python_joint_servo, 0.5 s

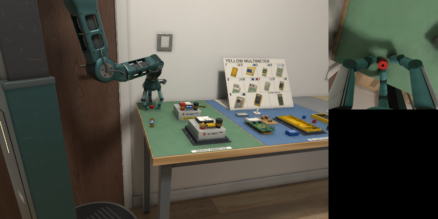R joints 8 5 94 35 -79 118, 449 12 17, 0 0 -100, -60 -80 0, 38, tips 0 -27 152, 24 14 152, -24 14 153. Torso joints 746. Base. Camera -276 -637 352, 74 58 -34, 62 -78 3
arm.servo_j([0.138, 0.088, 1.640, 0.611, -1.378, 2.067])
arm.gripper.move(0.038)
arm.move_thumb(0.000, -0.027, 0.152)
arm.move_index(0.024, 0.014, 0.152)
arm.move_middle(-0.024, 0.014, 0.153)
torso.move(0.746)
base.move(0.000, 0.000, 0.000)

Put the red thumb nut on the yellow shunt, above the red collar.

arm.gripper.move(0.020)
arm.move_thumb(0.000, -0.018, 0.152)
arm.move_index(0.016, 0.010, 0.152)
arm.move_middle(-0.015, 0.008, 0.153)
